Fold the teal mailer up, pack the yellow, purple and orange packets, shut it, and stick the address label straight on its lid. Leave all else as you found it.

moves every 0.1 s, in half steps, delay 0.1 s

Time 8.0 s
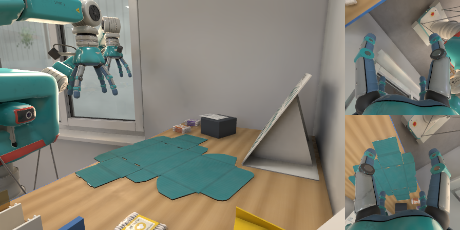C512 R441517404500600501518499598126t500427623i572500623m500572623r428500623e409475341 L434506491500600499482499402126t500573623i573500623m500427623r427500623e393469549

R498498499 L498498499
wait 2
Re500496500 Le499496502
hold
Re501492498 Le497488503
Re503492499 L499500502e497486503
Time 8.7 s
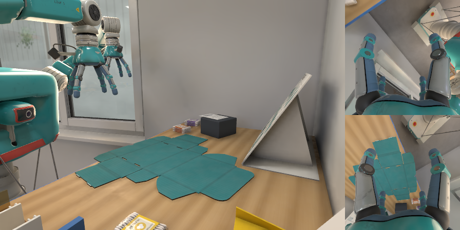C512 R441517404500600500518499598126t500427623i572500623m500572623r428500623e409474340 L434506491500600499482499402126t500573623i573500623m500427623r427500623e393469549

R499498502e501488498 Le497482503
Re501490498 Le499484504
Re501486496 L498498499e499480504
R498500499e501486496 Le497478503
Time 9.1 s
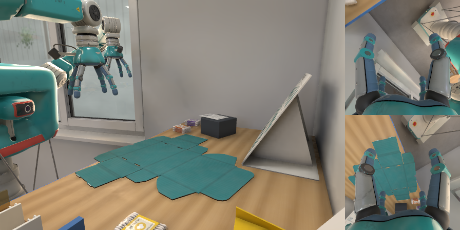C512 R441517405500600500518499598126t500427623i572500623m500572623r428500623e409472340 L434506491500600499482499402126t500573623i573500623m500427623r427500623e393465550

Re501484496 Le497476503
Re501482496 Le499474504
Re501480496 Le499470504
Re503480499 Le499468502
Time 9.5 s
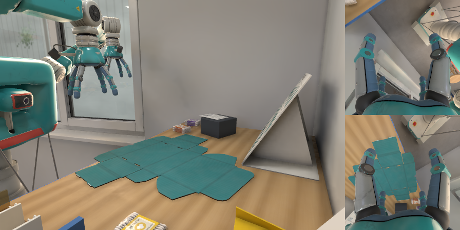C512 R441517404500600501518499598126t500427623i572500623m500572623r428500623e409468340 L434506491500600499482499402126t500573623i573500623m500427623r427500623e393460551

Re503480499 Le499468502
Re503480499 Le499466502
Re503480499 Le499464502
R498498499e503478499 Le502464501
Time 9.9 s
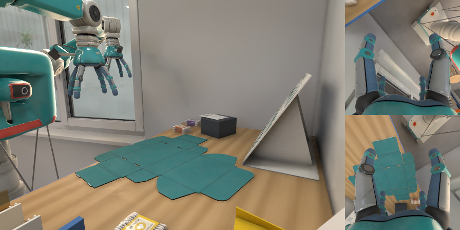C512 R441517405500600500518500598126t500427623i572500623m500572623r428500623e409464339 L434506491500600499482499402126t500573623i573500623m500427623r427500623e392453551

Re503478499 Le504464501
Re503478499 Le504462499
Re503480499 Le504462499
Re502480501 Le506464500
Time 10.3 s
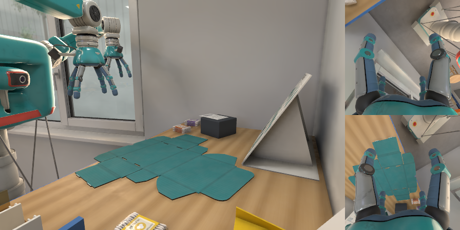C512 R441517404500600500518500598126t500427623i572500623m500572623r428500623e410459339 L434506491500600499482499402126t500573623i573500623m500427623r427500623e393445551

Re502480501 Le507464498
Re502480501 Le508464496
Re502480501 L497498501e509466497
R498496499e502480501 Le509464497
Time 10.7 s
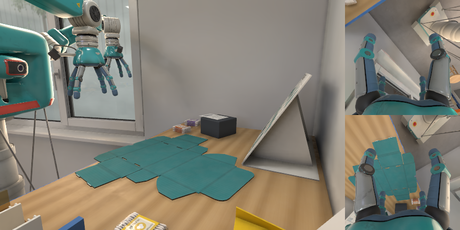C512 R441517404500600500518500598126t500427623i572500623m500572623r428500623e411454339 L434506491500600500482499402126t500573623i573500623m500427623r427500623e395437550

Re504480501 Le510464495
Re504482501 Le512466496
Re503480503 Le515464494
Re503480503 Le515462492
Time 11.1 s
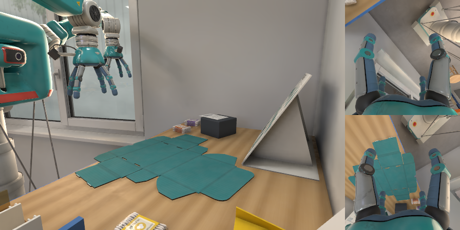C512 R441517404500600500518500598126t500427623i572500623m500572623r428500623e411450340 L434506491500600499482499402126t500573623i573500623m500427623r427500623e397429550

R497496501e503480503 Le515464492
Re503482503 Le515466492
Re503482503 Le517468493
Re503482503 Le518466491
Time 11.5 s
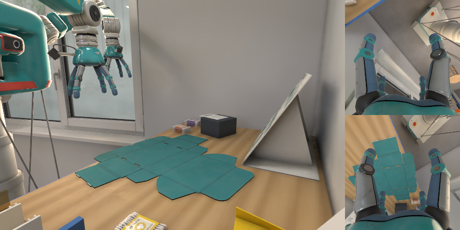C512 R441517405500600500518500598126t500427623i572500623m500572623r428500623e412446340 L434506491500600499482499402126t500573623i573500623m500427623r427500623e400421548

Re503482503 L498496499e518466489
Re503482503 Le518468489
R498496499e501482504 Le520470492
Re501482503 Le520472490
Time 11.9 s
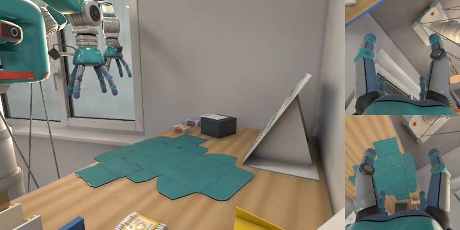C512 R441517405500600500518500598126t500427623i572500623m500572623r428500623e412442341 L434506491499600499482499402126t500573623i573500623m500427623r427500623e404414546

Re501486504 Le518476491
Re501490504 Le513482492
R497496501e501490503 L499496502e511484493
Re501490503 Le510486495
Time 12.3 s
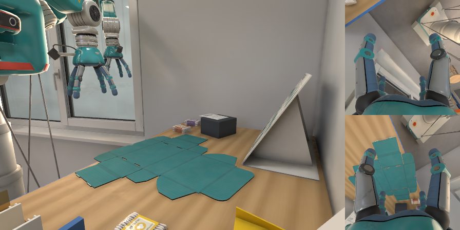C512 R441517404500600500518500598126t500427623i572500623m500572623r428500623e413439342 L434506491500600499482499402126t500573623i573500623m500427623r427500623e408409544

Re499492502 Le510488495
Re499494502 L498496499e508490496
Re499494502 Le506492496
Re500496500 Le505494497
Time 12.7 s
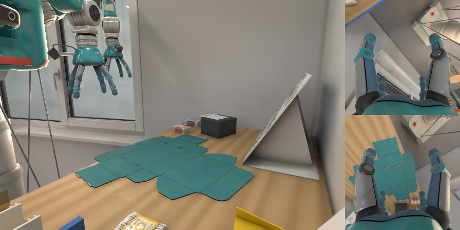C512 R441517404500600500518500598126t500427623i572500623m500572623r428500623e413437343 L434506491499600499482499402126t500573623i573500623m500427623r427500623e410406543

hold
hold
hold
hold
R496496494501504498500t500501500i499500500m500499500r501500500 Lt500495500i495500500m500505500r505500500
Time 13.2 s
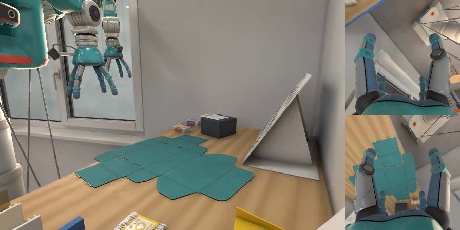C512 R441517404500600500518500598126t500427623i572500623m500572623r428500623e413437343 L434506491500600499482499402126t500573623i573500623m500427623r427500623e411406542

R491498489501512496500t500508503i488500504m500488504r512500504 Lt500488500i488500500m500512500r512500500
R484502480503520492500t500503500i497500500m500497500r503500500 Lt500488500i488500500m500512500r512500500
R478504472501526490500t500507499i493500499m500493499r507500499 Lt500491500i489500500m500511500r511500500
R477506467501530490500t500508498i494500498m500494498r506500498 Lt500494500i489500500m500511500r511500500
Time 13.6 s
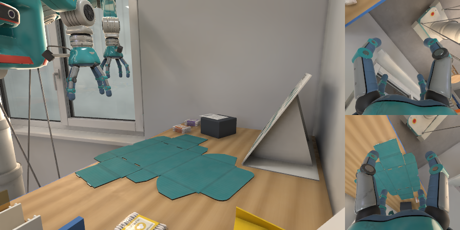C512 R439518401504600501528497596121t500432624i566500625m500566625r434500625e412436340 L434506491500600499482499402108t500561623i561500623m500439623r439500623e411406542

R477506469503532491500t500509499i492500499m500492499r508500499 Lt500495500i489500500m500511500r511500500
R477506469503530491500t500508499i490500499m500490499r510500499 Lt500495500i489500500m500511500r511500500
R477506469502530488500t500507500i489500500m500489500r511500500 Lt500494500i489500500m500511500r511500500
R477506467502532488500t500506500i489500500m500489500r511500500 Lt500493500i489500500m500511500r511500500
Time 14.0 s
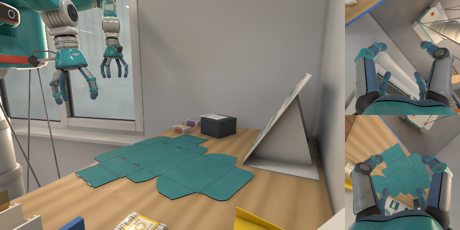C512 R434519395512599501549493587099t500443623i556500623m500556623r444500623e410435332 L434506491500600499482499402089t500554624i548500623m500452623r452500623e411406542

R475506468501532490500t500506500i493500500m500493500r507500500e491496476 Lt500492500i488500500m500512500r512500500
R477506469501530490500t500507500i489500500m500489500r511500500 Lt500491500i488500500m500512500r512500500
R479504470501530490500t500507500i492500500m500492500r508500500 Lt500491500i495500500m500505500r505500500
R477506467501530490500t500508500i488500500m500488500r512500500 Lt500489500i495500500m500505500r505500500
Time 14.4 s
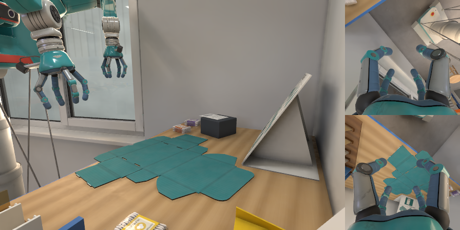C512 R430521388521598499566487574080t500451623i544500623m500544623r456500623e408434326 L434506491500600499482499402066t500544624i535500624m500465624r465500624e411405542

R479506470501530490500t500508500i492500500m500492500r508500500 Lt500497499i497500499m500503499r503500499
R482504477503524492500t500512500 Lt500491497i483500495m500517495r517500495
R488500485502514494500t500511500i495500500m500495500r505500500 Lt500496500i499500500m500501500r501500500
Rt500509498i484500496m500484496r516500496 Lt500496501
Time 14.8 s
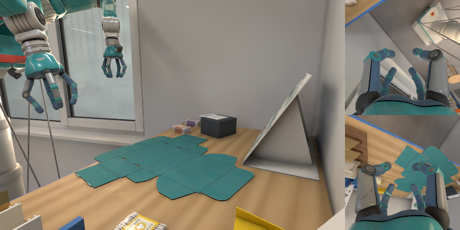C512 R427523382526596496578481559059t500463623i535500623m500535623r465500623e406436321 L434506491500600499482499402047t500534622i526500621m500474621r474500621e411406542

R496500499500502500500t500502500i497500500m500497500r503500500
R497498501500502500500t500508498i488500497m500488497r512500497 Lt500499500
Rt500500501i505500501m500505501r495500501
Ri505500501m500505501
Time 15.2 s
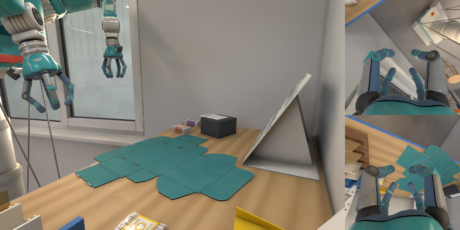C512 R426523381527596495579480558040t500471622i525500622m500525622r475500622e406437320 L434506491500600499482499402050t500532623i531500623m500469623r469500623e411406542

hold
hold
R498496499 L497494501
hold
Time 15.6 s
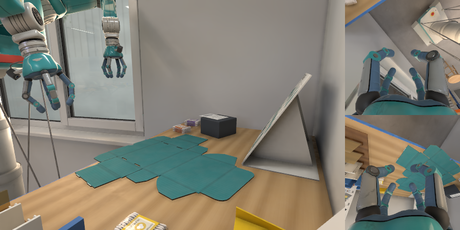C512 R426523381527596496579480558049t500469623i531500623m500531623r469500623e406437320 L434506491500600499482499402050t500532623i531500623m500469623r469500623e411405542

hold
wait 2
L497498495498500499500
L495498484493496502500
L489500469487490506500
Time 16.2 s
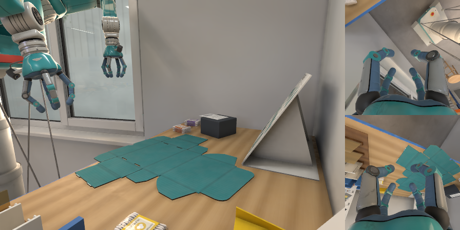C512 R426523381527596496579480558049t500469623i532500623m500532623r469500623e406437320 L433505491500600499482499402050t500532623i531500623m500469623r469500623e411405542

L486502453480484508500
L482500435475478513500e517508487
L479496417467472516500e521508482
L480492403461466521500e523514480
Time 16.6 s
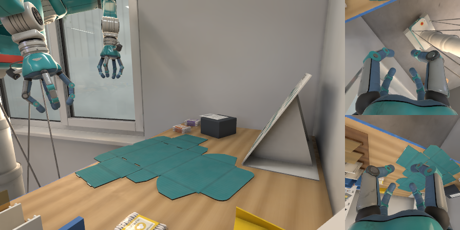C512 R426523381527596495579480558049t500469623i532500623m500532623r469500623e406437320 L431506481494599485494485401050t500532623i531500623m500469623r469500623e413407541

L482486391458460524500e527522482
L487478382454452529500e528528480
L494468374451444534500e528532478
L503460372449436540500e530538474
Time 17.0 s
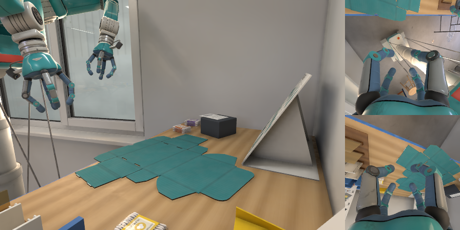C512 R426523381527596495579480558049t500469623i532500623m500532623r469500623e406437320 L427503457487588454527458413050t500532623i531500623m500469623r469500623e419411536

L515454374449430544500
L527452382450426549500
L542452394452420556500
L555458411455416559500e527558477
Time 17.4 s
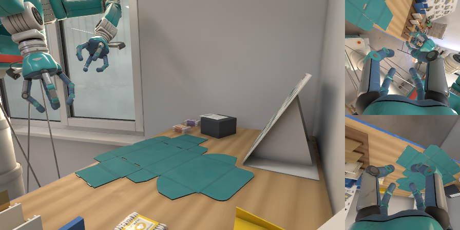C512 R426523381527596496579480558049t500469623i532500623m500532623r469500623e406437320 L431494429495561421576451458050t500532623i531500623m500468623r469500623e425419530

L565470431458412562500e523564474
L570488454463410566500e520566471
L568506472468410570500e517566474
L560524491475410568500e514570471
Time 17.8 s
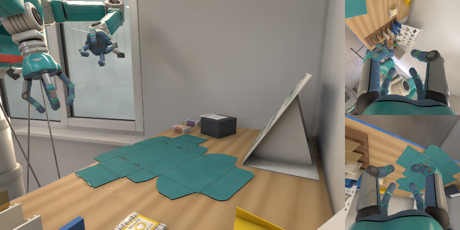C512 R426523381527596495579480558049t500469623i532500623m500532623r469500623e406437320 L445487414528540412596491526050t500532623i531500623m500468623r469500623e431431524

L547544510482414568500e509568473
L530558523489416566500e506564475
R497496501 L512566534494420563500e502564475
L489572539501426561500e499564478
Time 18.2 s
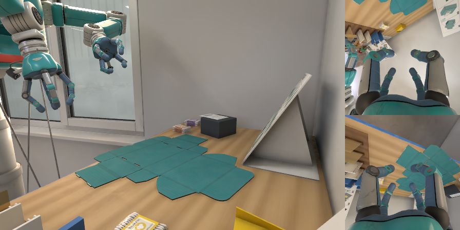C512 R426522381527596496579480558049t500469623i532500623m500532623r469500623e406437320 L457497416556550434553539575050t500532623i531500623m500468623r469500623e433445519

L473568542506432559500e496558480
L461562542509440554500e494554479
L451554540513448549500e494546481
L446544537515456543500e492542485
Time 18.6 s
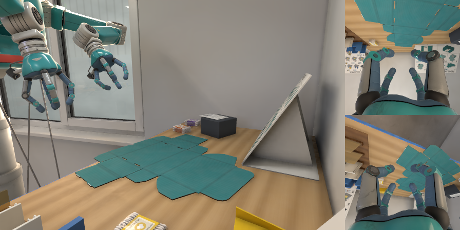C512 R426522381527596496579480558049t500469623i532500623m500532623r469500623e406437320 L452512425554577465491546588050t500532623i531500623m500468623r469500623e432457514

L447534533515464537500e491538484
L453524528515470530500e492532487
L458516524513478525500e493526489
L467510516510484520500e494520492
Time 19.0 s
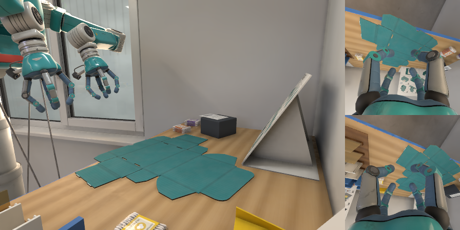C512 R426522381527596496579480558049t500469623i532500623m500532623r469500623e406437320 L441521433536592487455529584050t500532623i531500623m500468623r469500623e430466511

L477506511506490513500
L487500506
hold
L498498499502500501500
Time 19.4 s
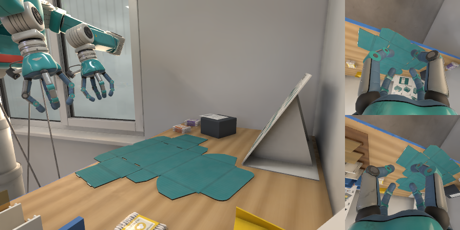C512 R426522381527596496579480558049t500469623i532500623m500532623r469500623e406437320 L436523435527596495446520581050t500532623i531500623m500468623r469500623e429468510

hold
hold
Re497510495
Re491536484
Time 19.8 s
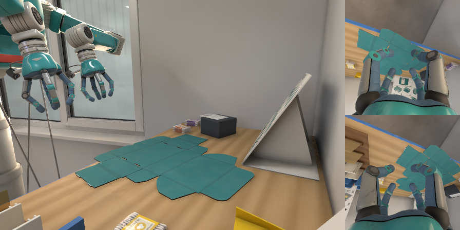C512 R426522381527596496579480558049t500469623i532500623m500532623r469500623e406437320 L436523435527596496445519582050t500532623i531500623m500468623r469500623e430468510

Re484556478
R498498499e480564477
R499498502e479566480
Re479566487
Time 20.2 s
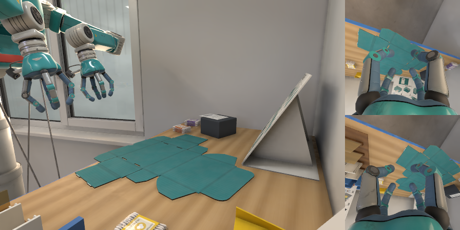C512 R426522381527596495579481558049t500469623i532500623m500532623r469500623e403447316 L436523435527596495446519582050t500532623i531500623m500468623r469500623e430468510

Re477566488
hold
hold
R499496502
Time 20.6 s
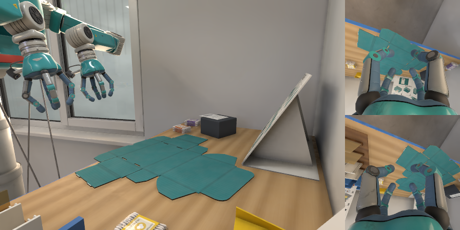C512 R426523381527596495580481557049t500469623i532500623m500532623r469500623e399459314 L436523435527596495446519582050t500532623i531500623m500468623r469500623e430468510

hold
hold
hold
B500500506
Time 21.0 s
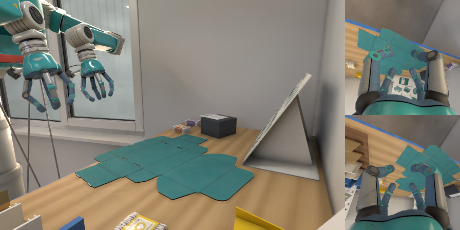C512 R426523381527596495580481557049t500469623i532500623m500532623r469500623e399458314 L436523435527596495446519582050t500532623i531500623m500468623r469500623e430468510

B500500516
B500500530
R497496501500498500500 L497496503 B500501543
B500502552
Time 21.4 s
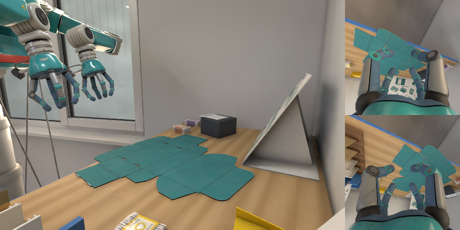C512 R428522386527596497576481562049t500469623i532500623m500532623r469500623e403458316 L435523440527596497441519578050t500532623i531500623m500468623r469500623e426468513

R501498503 B500504561
B500505569
L497498501 B500507574
B500510575
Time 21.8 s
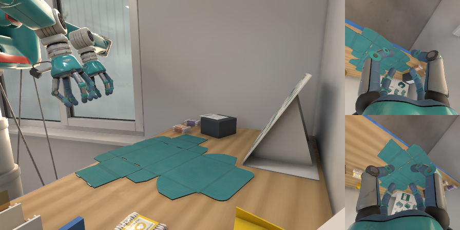C512 R434522402527596502563481576049t500469623i532500623m500532623r469500623e421458328 L430523456527596502427519566050t500532623i531500623m500468623r469500623e409468525

B501513575
B501515575
B502517569
L500498500 B503520564
